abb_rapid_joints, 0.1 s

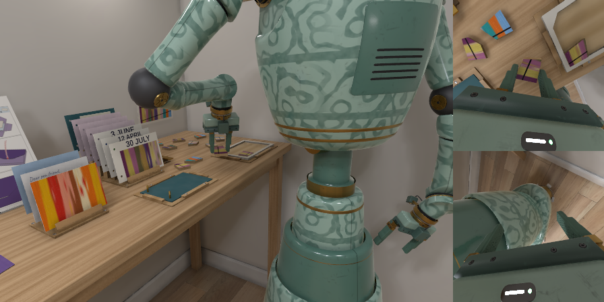R joints -27 7 2 35 137 -36 79, -11 -253 568, 38 31 -87, -15 -91 -39, 110. L joints 8 46 -48 124 51 -97 81, 304 214 862, 25 -2 -97, -11 -99 -1, 42. Torso joints 438. Base. Camera -632 523 1139, 91 -32 -28, -34 -94 -2
T_ROB_R: MoveAbsJ [-26.9,7.2,2.1,35.4,136.7,-36.0,79.4], vmax, fine, tool0;
T_ROB_R: g_MoveTo 110.0;
T_ROB_L: MoveAbsJ [8.4,45.7,-48.3,124.3,51.1,-97.5,80.8], vmax, fine, tool0;
T_ROB_L: g_MoveTo 42.2;
Set_torso [437.6];
Set_base [0.0,0.0,0.0];

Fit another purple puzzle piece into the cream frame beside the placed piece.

T_ROB_R: MoveAbsJ [-26.9,7.2,2.1,35.5,136.6,-35.9,79.5], vmax, fine, tool0;
T_ROB_L: MoveAbsJ [15.0,42.0,-53.8,120.4,48.2,-94.0,63.8], vmax, fine, tool0;
T_ROB_L: g_MoveTo 36.3;
Set_base [0.1,0.0,0.0];
